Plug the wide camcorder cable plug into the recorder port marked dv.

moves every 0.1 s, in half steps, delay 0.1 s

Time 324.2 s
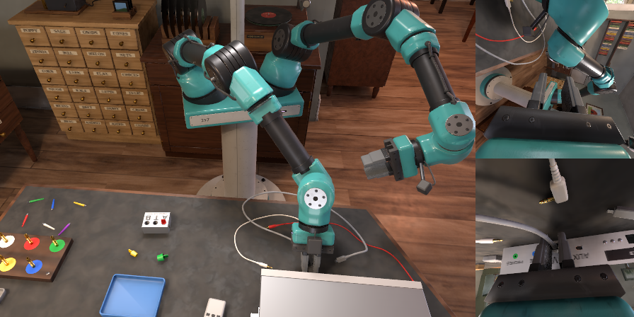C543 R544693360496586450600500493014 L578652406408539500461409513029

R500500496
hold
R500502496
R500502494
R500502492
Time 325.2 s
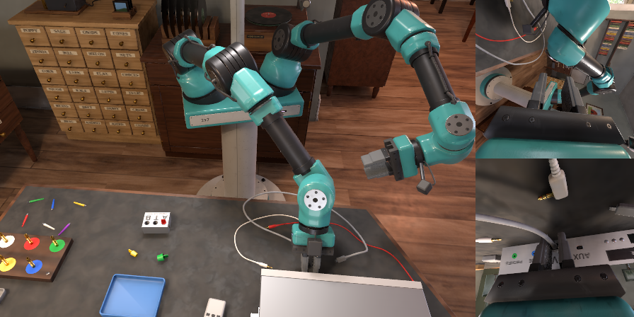C543 R544693359496587450600500492014 L578652406408539500461409513029

R500502488498500500500
R500502486
R500502486
R500502488
R500502488498498500500
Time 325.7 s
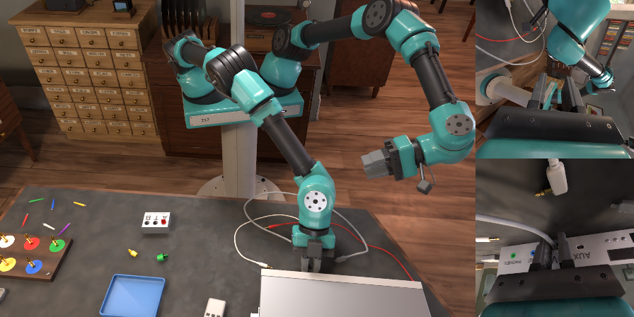C543 R544693358496586450600500492014 L578652406408539500461409513029

R500502486
R500502484496498498500
hold
hold
R500502490500498500500
R500500496502498500500
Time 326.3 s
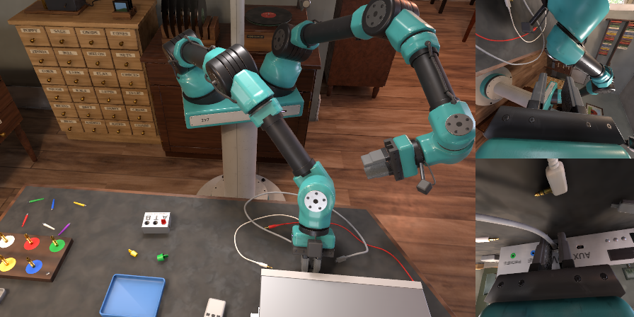C543 R544693358496586449600500492014 L578652406408539500461409513029

R500500500
R500502502
hold
R500500502502500500500
hold
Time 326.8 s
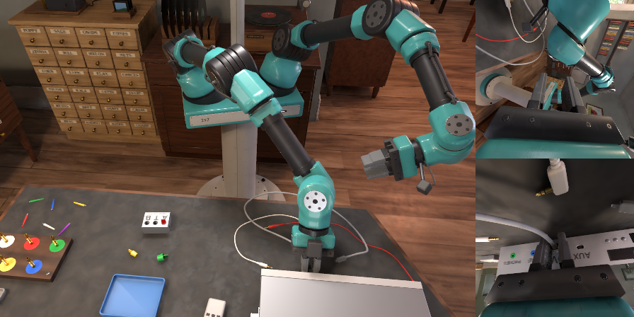C543 R544693358496586450600500492014 L578652406408539500461409513029

hold
R500500500500500500510
R500500500500500500520
hold
hold
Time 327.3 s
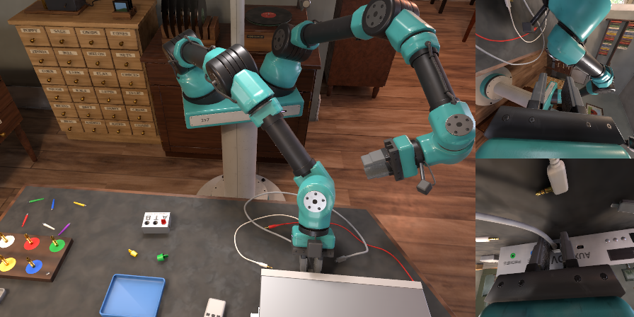C543 R544693358496587450600500492026 L578652406408539500461409513029

hold
R500498500
R500490506
R500480514
R502460526504500500500
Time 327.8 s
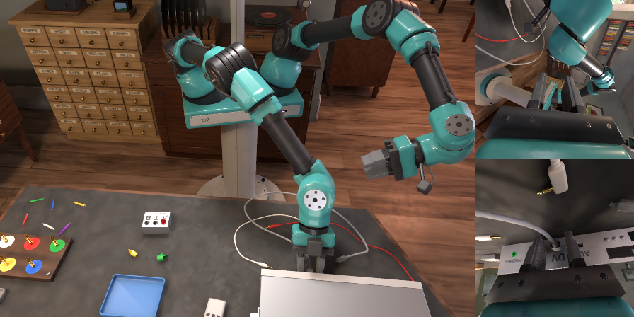C543 R544692359496587450600500492034 L578652406408539500461409513029

R504444538508500498500
R502434542508500498500
R502434540508500500500
R502442534508500500500
R502458526506500500500
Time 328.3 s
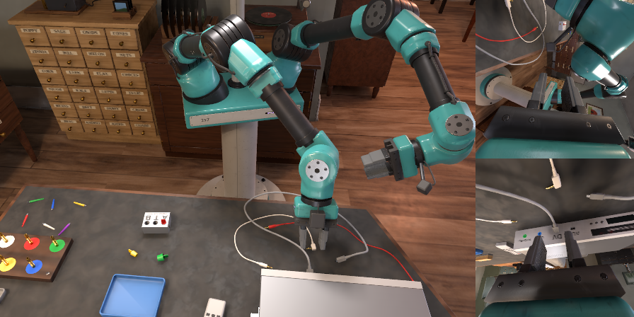C543 R545676369497590456600500493034 L578652406408539500461409513029

R502468518
R500480512502500500500
R498490504
hold
hold
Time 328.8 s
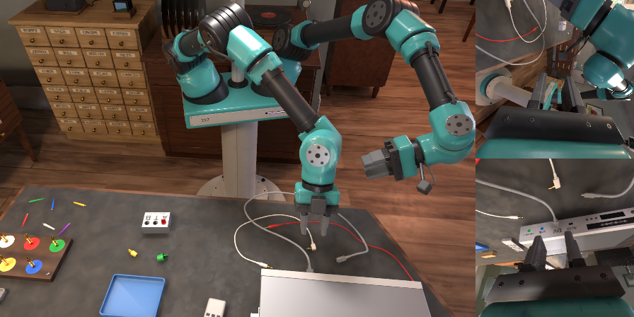C543 R545670373497590458600499493034 L578652406408539500461409513029

hold
hold
hold
hold
hold
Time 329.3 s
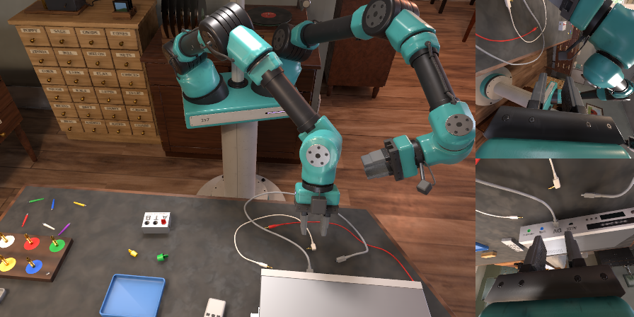C543 R545670373497590458600500493034 L578652406408539500461409513029

hold
hold
hold
hold
hold
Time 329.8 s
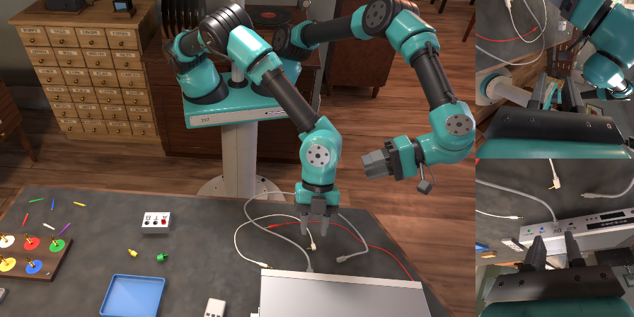C543 R545670373497590458600500493034 L578652406408539500461409513029

done
